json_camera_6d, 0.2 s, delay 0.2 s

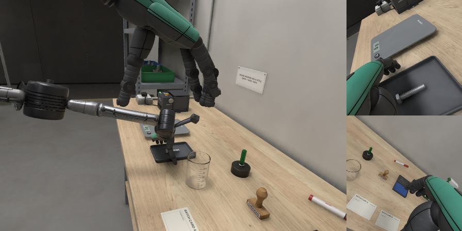R -13 -27 295, -6 93 37, 94 -6 32, 96, tips 15 -12 123, 21 106 124, 4 106 125, -13 107 122, -28 104 102. L -16 143 795, 12 87 47, 32 42 -85, 96, tips 15 28 114, 21 -119 116, 4 -120 117, -13 -121 113, -28 -116 93. Camera 432, 6 -93 -37
{"right": {"position": [-0.013, -0.027, 0.295], "rotation": [-0.321, -0.366, 0.874, 0.945, -0.062, 0.322], "gripper": 0.096, "thumb": [0.015, -0.012, 0.123], "index": [0.021, 0.106, 0.124], "middle": [0.004, 0.106, 0.125], "ring": [-0.013, 0.107, 0.122], "little": [-0.028, 0.104, 0.102]}, "left": {"position": [-0.016, 0.143, 0.795], "rotation": [0.940, -0.256, 0.227, 0.319, 0.418, -0.850], "gripper": 0.096, "thumb": [0.015, 0.028, 0.114], "index": [0.021, -0.119, 0.116], "middle": [0.004, -0.120, 0.117], "ring": [-0.013, -0.121, 0.113], "little": [-0.028, -0.116, 0.093]}}

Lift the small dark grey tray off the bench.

{"right": {"position": [-0.013, -0.027, 0.295], "rotation": [-0.321, -0.366, 0.874, 0.945, -0.062, 0.322], "gripper": 0.096, "thumb": [0.015, -0.012, 0.123], "index": [0.021, 0.106, 0.124], "middle": [0.004, 0.106, 0.125], "ring": [-0.013, 0.107, 0.122], "little": [-0.028, 0.104, 0.102]}, "left": {"position": [-0.016, 0.143, 0.795], "rotation": [0.940, -0.256, 0.227, 0.319, 0.418, -0.850], "gripper": 0.089, "thumb": [0.000, 0.002, 0.122], "index": [0.022, -0.096, 0.124], "middle": [0.004, -0.097, 0.123], "ring": [-0.013, -0.096, 0.122], "little": [-0.029, -0.106, 0.101]}}
